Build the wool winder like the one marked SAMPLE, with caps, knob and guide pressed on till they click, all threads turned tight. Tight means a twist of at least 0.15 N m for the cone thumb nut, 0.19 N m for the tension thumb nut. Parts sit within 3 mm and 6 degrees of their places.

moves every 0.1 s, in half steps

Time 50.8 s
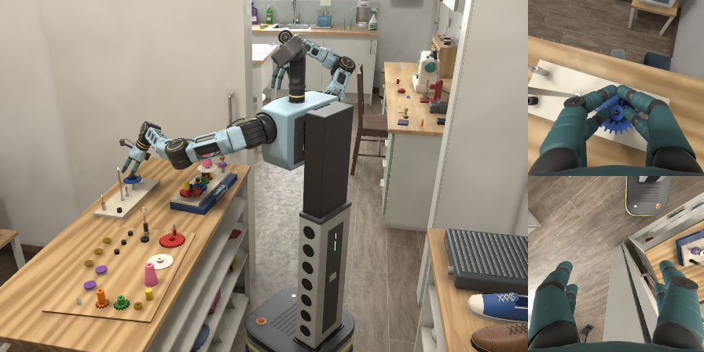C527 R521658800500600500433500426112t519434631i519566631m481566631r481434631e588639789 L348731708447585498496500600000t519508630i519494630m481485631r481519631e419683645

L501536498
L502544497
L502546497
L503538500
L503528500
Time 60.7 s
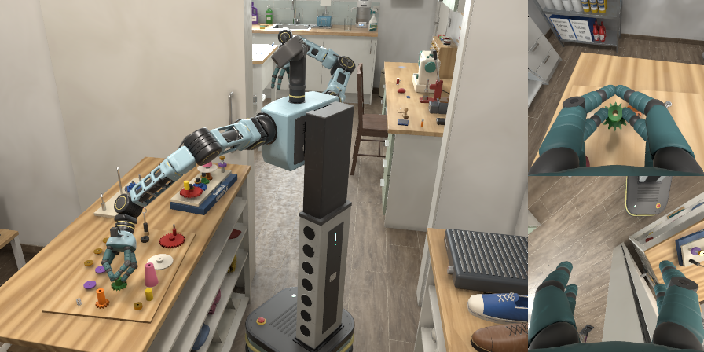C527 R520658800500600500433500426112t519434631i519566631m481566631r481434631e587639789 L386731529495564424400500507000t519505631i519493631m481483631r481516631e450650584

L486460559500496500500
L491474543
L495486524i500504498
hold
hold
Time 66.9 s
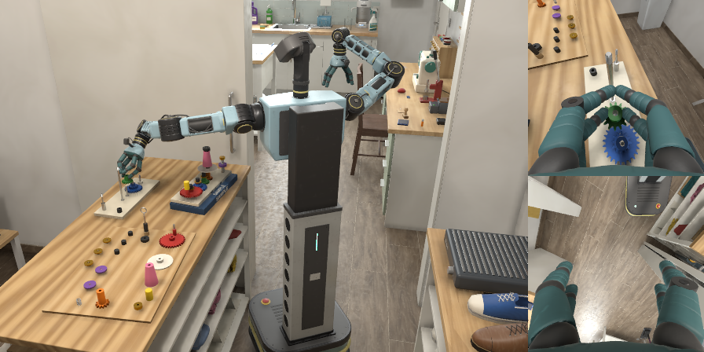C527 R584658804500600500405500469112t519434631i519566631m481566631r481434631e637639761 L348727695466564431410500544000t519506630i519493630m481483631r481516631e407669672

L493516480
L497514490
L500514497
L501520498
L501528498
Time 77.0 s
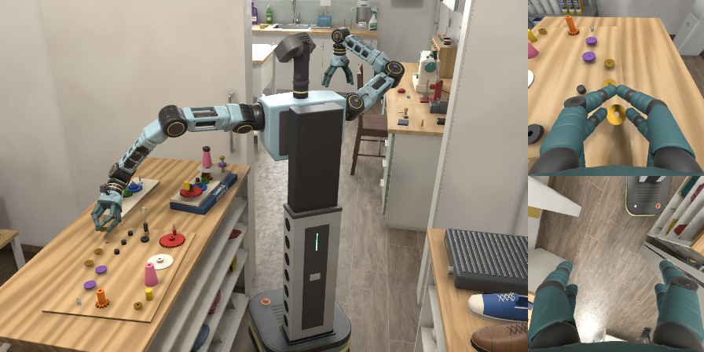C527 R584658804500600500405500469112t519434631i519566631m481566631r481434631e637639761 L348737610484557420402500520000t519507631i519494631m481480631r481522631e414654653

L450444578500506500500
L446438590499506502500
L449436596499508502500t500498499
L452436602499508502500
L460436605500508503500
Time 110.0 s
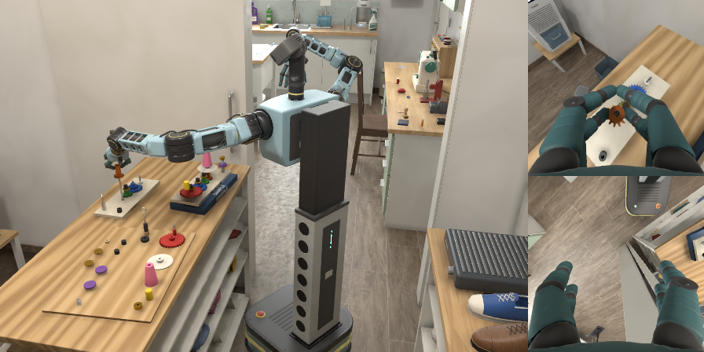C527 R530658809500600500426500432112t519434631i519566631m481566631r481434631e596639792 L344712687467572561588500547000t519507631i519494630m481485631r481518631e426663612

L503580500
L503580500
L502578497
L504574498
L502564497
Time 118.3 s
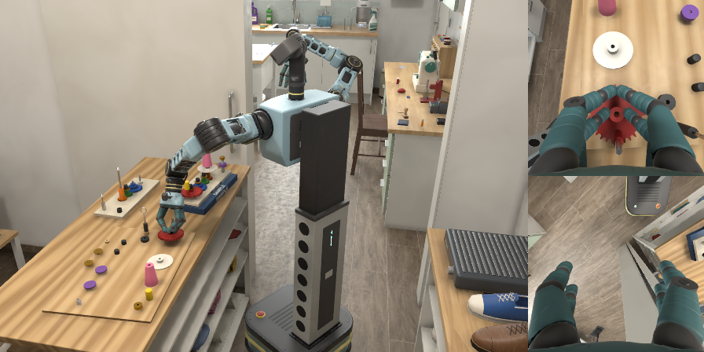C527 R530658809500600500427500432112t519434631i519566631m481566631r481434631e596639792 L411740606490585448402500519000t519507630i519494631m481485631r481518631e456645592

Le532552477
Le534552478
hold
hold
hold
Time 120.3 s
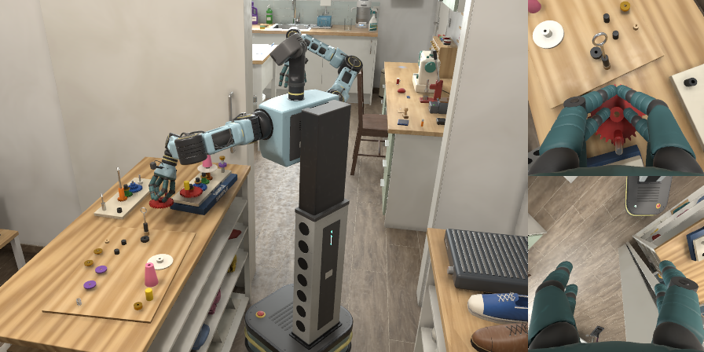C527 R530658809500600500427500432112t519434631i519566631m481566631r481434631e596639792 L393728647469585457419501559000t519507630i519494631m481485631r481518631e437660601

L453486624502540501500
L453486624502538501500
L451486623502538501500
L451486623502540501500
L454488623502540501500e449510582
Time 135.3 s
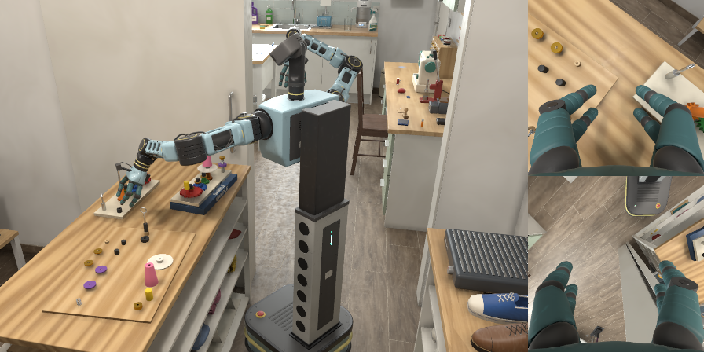C527 R530658809500600500427500432112t519434631i519566631m481566631r481434631e596639792 L362729640453585475453500588051t519534631i519466631m481466631r481534631e437661601

L480512369500496500500
L475512369500496500500
L471512371500496500500
L465512372499496502500
L463516375499496502500e509500494
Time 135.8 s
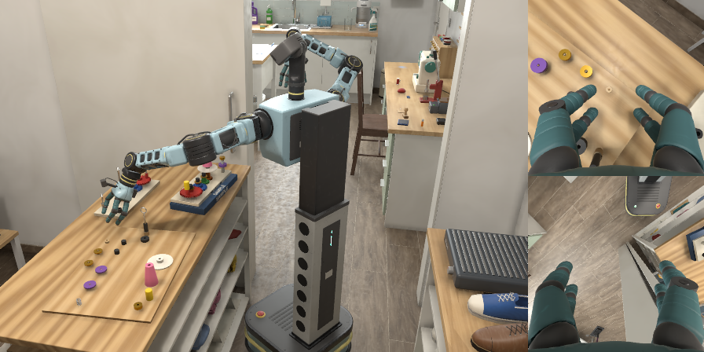C527 R530658809500600500426500432112t519434631i519566631m481566631r481434631e596639792 L356732613454585474451500587051t519534631i519466631m481466631r481534631e445658595

L461524382499496502500e497510500
L459532390499496502500
L463536405
L467538423499498502500
L478530446
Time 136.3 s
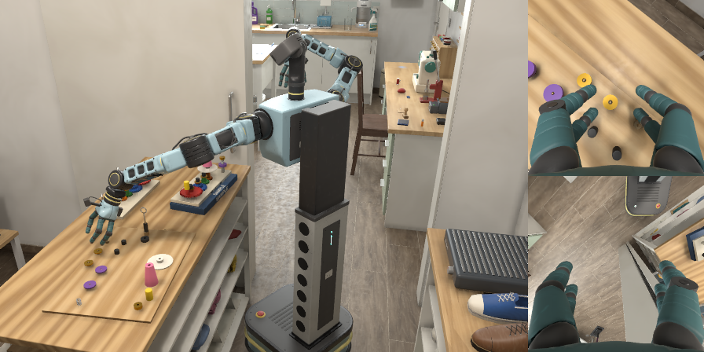C527 R530658808500600500427500432112t519434631i519566631m481566631r481434631e596639792 L348739592454585473449500586051t519534631i519466631m481466631r481534631e443660597

L486520465
L493510482
hold
hold
hold
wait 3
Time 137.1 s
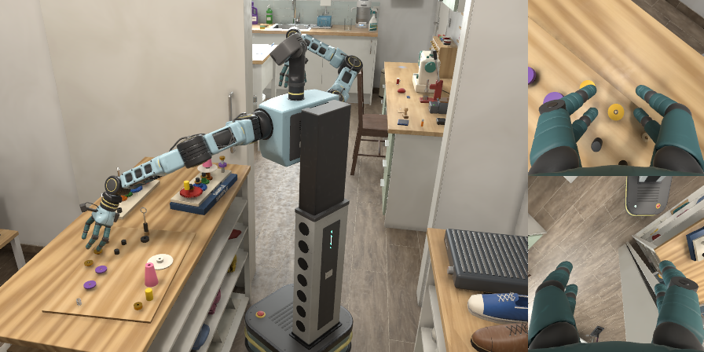C527 R530658808500600500426500432112t519434631i519566631m481566631r481434631e596639792 L346742589454584472449500586051t519534631i519466631m481466631r481534631e440661598

L503498502
hold
L503498502
hold
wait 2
L503508500501498498500t500495500i500505500m500505500r500495500
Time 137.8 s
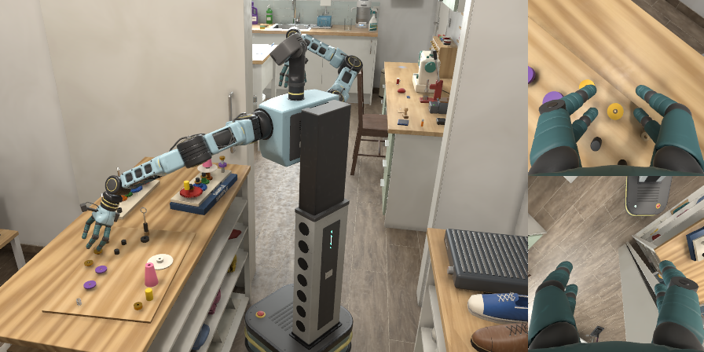C527 R530658808500600500426500432112t519434631i519566631m481566631r481434631e596639792 L346742589454584472449500586051t519534631i519466631m481466631r481534631e440661598

L503516500
L503528500t500495500i500505500m500505500r500495500
L502536497t500495500i500505500m500505500r500495500
L504534498t500495500i500505500m500505500r500495500
L503524500t500495500i500505500m500505500r500495500
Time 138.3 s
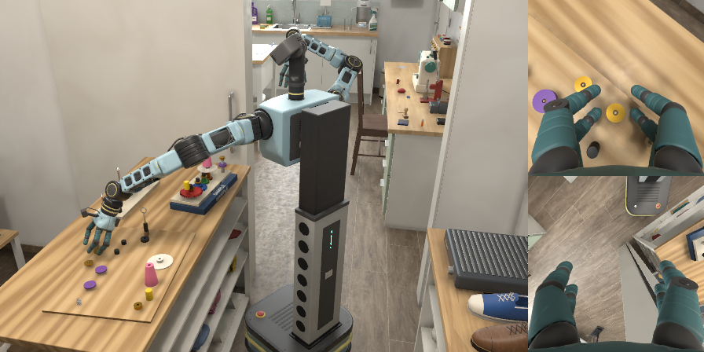C527 R530658809500600500426500432112t519434631i519566631m481566631r481434631e596639792 L347747589455585472448500585037t519526631i519473631m481472631r481528631e438662600

L503512500t500495500i500506500m500506500r500495500
Lt500495500i500506500m500506500r500495500
Lt500495500i500506500m500506500r500495500
L503498500500498500500t500495500i500506500m500506500r500495500
Lt500495500i500506500m500506500r500498500
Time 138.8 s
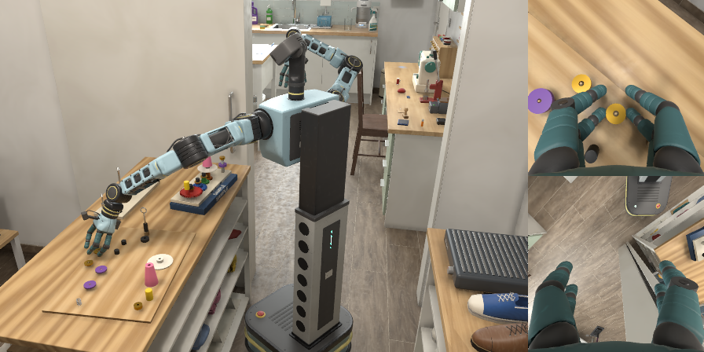C527 R530658808500600500426500432112t519434631i519566631m481566631r481434631e596639792 L347749589455585472448500585022t519519631i519481631m481479632r481522631e437663601

L502498501500500500500t500495500i500506500m500501500r500500499
Lt500495500i500506500m500500499
Lt500495500i500506500r500499500
Lt500495500i500506500r500499500
Lt500495500i500506500r500501500
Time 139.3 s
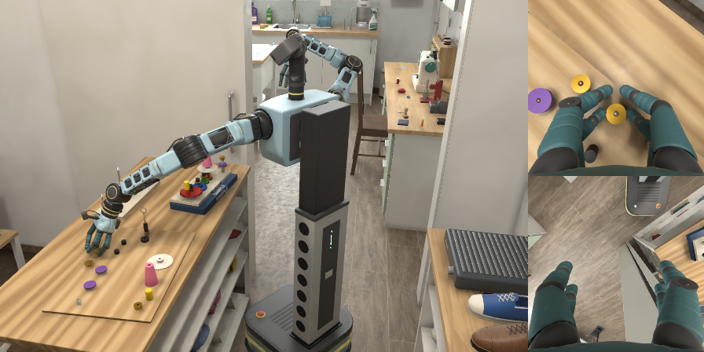C527 R530658808500600500426500432112t519434631i519566631m481566631r481434631e596639792 L347749589455585472448500585006t519512631i519489631m481479631r481523631e437663601

Lt500495500i500506500r500501500
Lt500495500i500505500
Lt500498499i500503498m500503499r500496499
Lt500495498i500508496m500509498r500490498
L503492500t500496498i500507497m500508498r500491498
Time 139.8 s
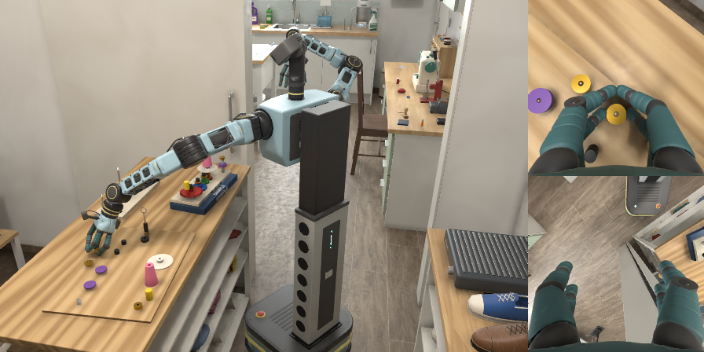C527 R530658808500600500426500432112t519434631i519566631m481566631r481434631e596639792 L347749589455585472448500585000t519507631i519494631m481480631r481522631e437663601

L503484500t500497499i500505498m500506499r500494499
L503472500i500505498
L503464500
L503464500
L503470500
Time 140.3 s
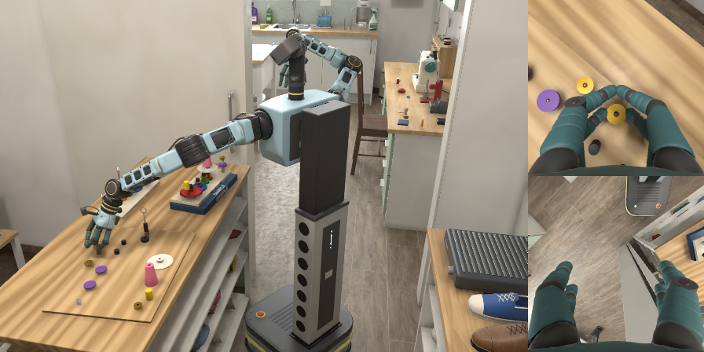C527 R530658808500600500426500432112t519434631i519566631m481566631r481434631e596639792 L347744589455585472448500585000t519507631i519494631m481480631r481522631e439661599

hold
Lt500498499i500504498
hold
hold
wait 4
L501486508
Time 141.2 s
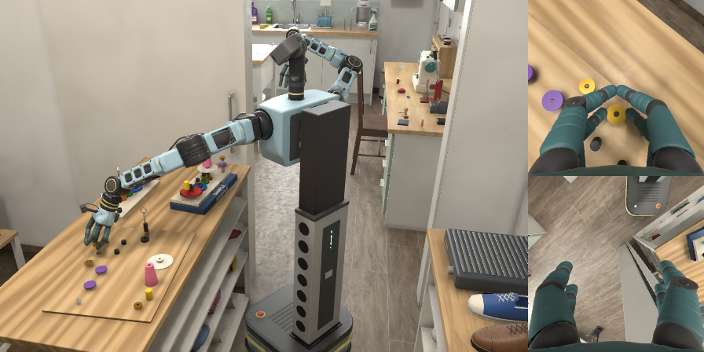C527 R530658808500600500426500432112t519434631i519566631m481566631r481434631e596639792 L347742589455585472448500585000t519507631i519494631m481480631r481522631e440661599

L501474523500504500500
L501458553500508500500e512500491
L499446582500510500500
L497440605502512501500t500498499
L498440618502514501500
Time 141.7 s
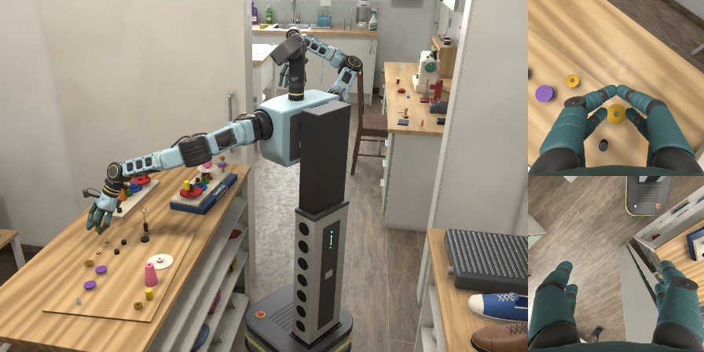C527 R530658808500600500426500432112t519434631i519566631m481566631r481434631e596639792 L346733603454585475453500588000t519507631i519494631m481480631r481522631e441660598

L496442626500516500500
L495444628500518500500
L495444628500518500500
L498446628500516500500
L498446628500516500500
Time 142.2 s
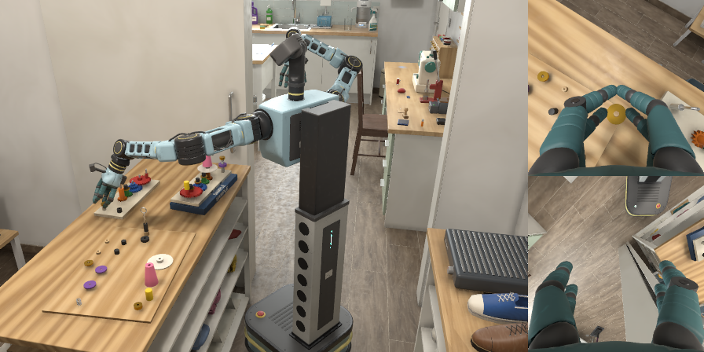C527 R530658809500600500427500432112t519434631i519566631m481566631r481434631e596639792 L344722630451585481464500593000t519507631i519494631m481481631r481522631e437660601

L498446628500516500500
L498446628502516501500i500503498
L498446628502516501500
L498446628500516500500
L497446629500518500500t500499499
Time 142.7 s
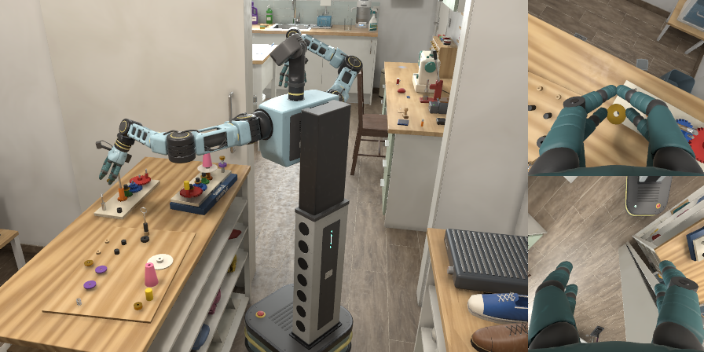C527 R530658809500600500427500432112t519434631i519566631m481566631r481434631e596639792 L343711657449585487475500597000t519507631i519494630m481481631r481522631e428662610

L497448629500518500500
Re499500502 L498452630502518501500e453498577
L497464632502516501500e454496583
L497480632502516501500e459496589
L498508628500516500500e464502590
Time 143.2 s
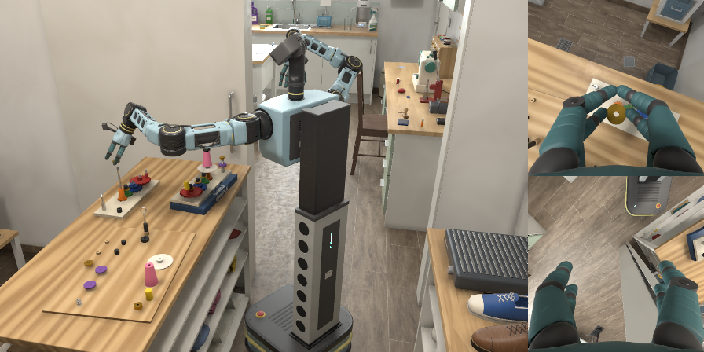C527 R530658809500600500427500432112t519434631i519566631m481566631r481434631e596639792 L342703685448585493487500599000t519507630i519494630m481481631r481522631e418662626

L499534619500516500500
L500564602502514501500
L501584580502512501500i500504499
L500594557t500498500
L500592540502506501500
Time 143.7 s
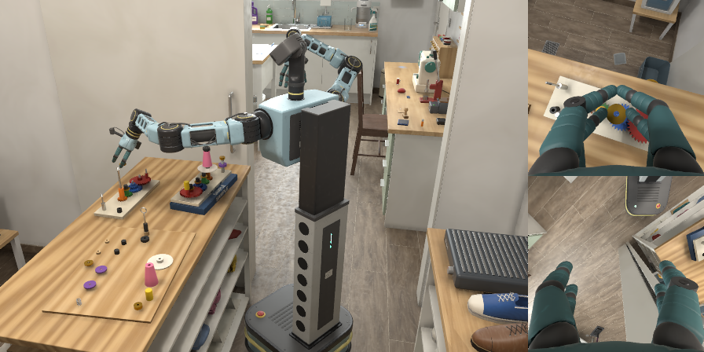C527 R530658809500600500427500432112t519434631i519566631m481566631r481434631e596639792 L341718704448585497495500600000t519508631i519494630m481481631r481522631e413666641

L503586527t500498499
L503578520500504500500
L503564512
L502546507
L502526501
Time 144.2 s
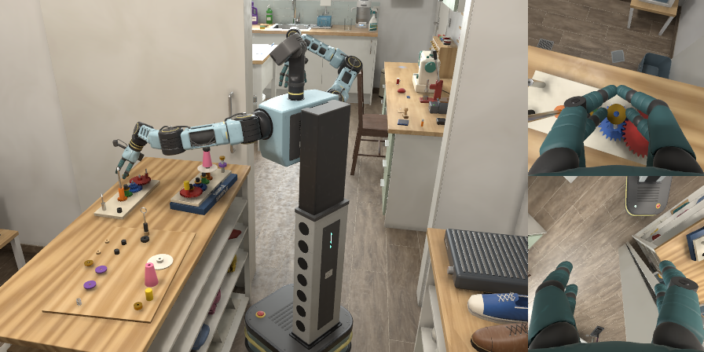C527 R530658809500600500426500432112t519434631i519566631m481566631r481434631e596639792 L341732708448585498497500600000t519508630i519494631m481481631r481522631e413671647

hold
hold
L503498500
hold
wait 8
L510502497
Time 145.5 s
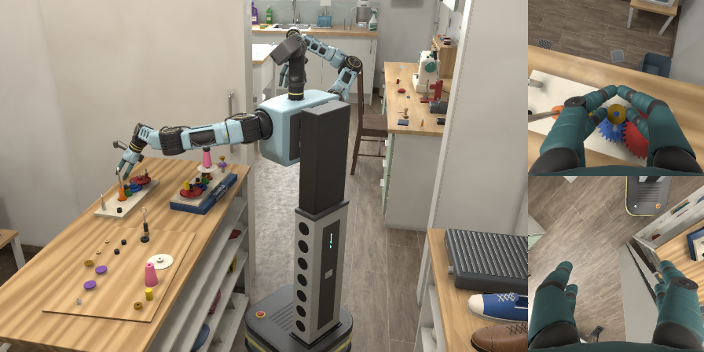C527 R531658809500600500426500432112t519434631i519566631m481566631r481434631e596639792 L341733708448585498497500600000t519508630i519494631m481481631r481522631e413672647

L520504497
L531508498502500501500
L537510497
L532512497
L522512497
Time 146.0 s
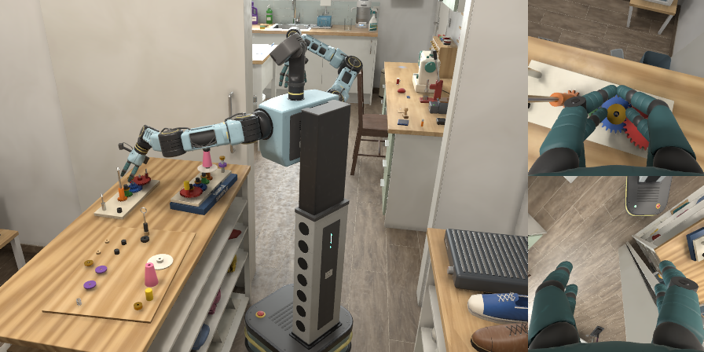C527 R531658809500600500426500432112t519434631i519566631m481566631r481434631e596639792 L347735708447585499497499600000t519508630i519494631m481481631r481522631e414672644

L511510498
L506512499
L503516500
L501520498
L501520498
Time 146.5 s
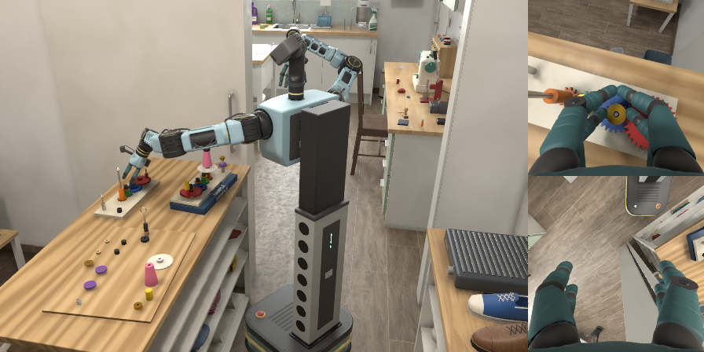C527 R531658809500600500427500432112t519434631i519566631m481566631r481434631e596639792 L347739708447585499497499600000t519508630i519494631m481481631r481521631e414673644

L501520498
hold
hold
hold
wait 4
L501500496
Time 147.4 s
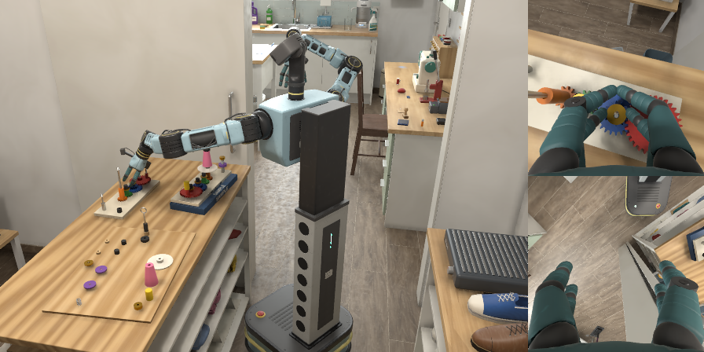C527 R531658809500600500426500432112t519434631i519566631m481566631r481434631e596639792 L347741708447585499497499600000t519508630i519494631m481481631r481521631e414674644

hold
hold
L501498498
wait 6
Lt500499500i500501499m500504499r500495499
L501500498498502499500t500510502i500490501m500497500r500501500
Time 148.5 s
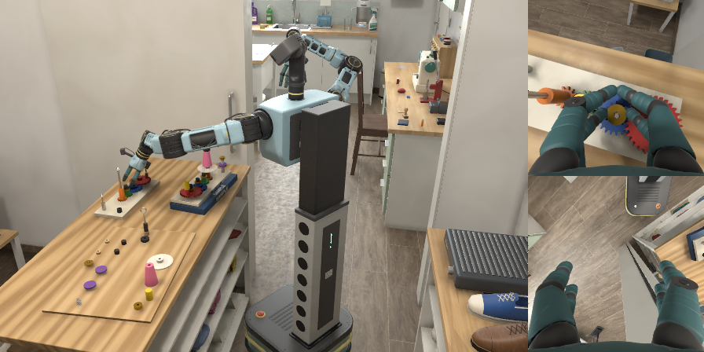C527 R531658809500600500427500432112t519434631i519566631m481566631r481434631e596639792 L347741708447585499497499600000t519508631i519494631m481481631r481522631e414674644

Lt500522501i500476501m500489500r500509500
L501498498500500500500t500526500i500472501m500486500r500512500
L502492497i500478500m500488500r500511500
L504482498t500509499i500488499
L511466496r500503500
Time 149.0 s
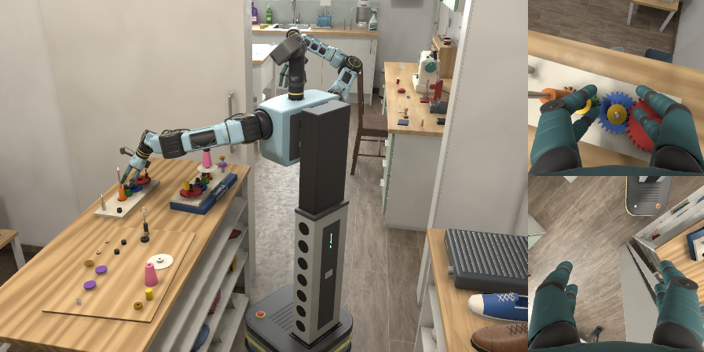C527 R530658809500600500427500432112t519434631i519566631m481566631r481434631e596639792 L348739708448585499497500600052t519534631i519466631m481467631r481533631e414674644

L518452493i500499500
L520432483499498502500t500499500
L519416474499496502500
L511398461
L505392446500494500500
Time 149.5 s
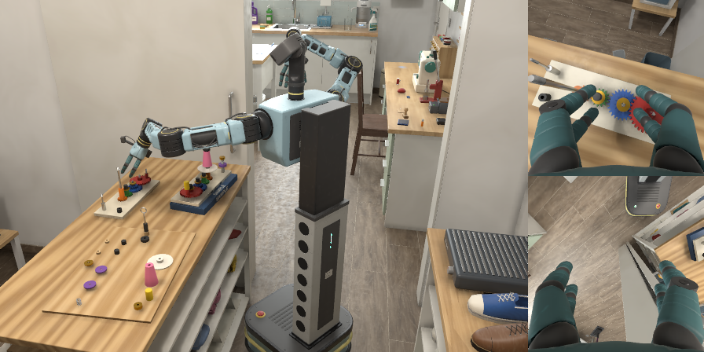C527 R531658809500600500426500432112t519434631i519566631m481566631r481434631e596639792 L351723703447585498496500600051t519534631i519466632m481467631r481534631e415669637

L499398427500492500500
L496416410499490502500
L495442392500488503500
L494464376500486503500
L496486368500484503500
